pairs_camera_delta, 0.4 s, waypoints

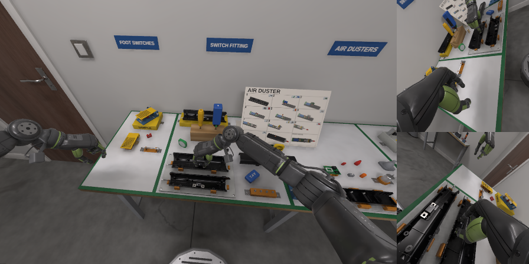R 11 149 685, -9 74 67, -99 -13 1, 8, tips 15 30 124, 15 62 125, 7 45 63, -10 43 56, -22 41 51. L -410 106 595, 0 71 70, -81 41 -42, 18, tips 15 -24 124, 15 -70 125, 6 -43 74, -10 -40 66, -22 -39 60. Base. Camera 636, 0 -71 -70

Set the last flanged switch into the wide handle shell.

R: position x=+1 y=+3 z=+1 rotation rx=+4.0 ry=-1.2 rz=+0.5 grip=-8 thumb thumb_x=+2 thumb_y=+12 thumb_z=-3 index index_x=+1 index_y=-12 index_z=-4 middle middle_x=+0 middle_y=+0 middle_z=+0 ring ring_x=+0 ring_y=+0 ring_z=+0 little little_x=+0 little_y=+0 little_z=+0 | L: position x=+0 y=+0 z=+0 rotation rx=+0.0 ry=-0.1 rz=+0.0 grip=+1 thumb thumb_x=+0 thumb_y=+1 thumb_z=+0 index index_x=+0 index_y=+0 index_z=+0 middle middle_x=+0 middle_y=+0 middle_z=+0 ring ring_x=+0 ring_y=+0 ring_z=+0 little little_x=+0 little_y=+0 little_z=+0 | base forward=+0 left=+0 turn_left=+0.0
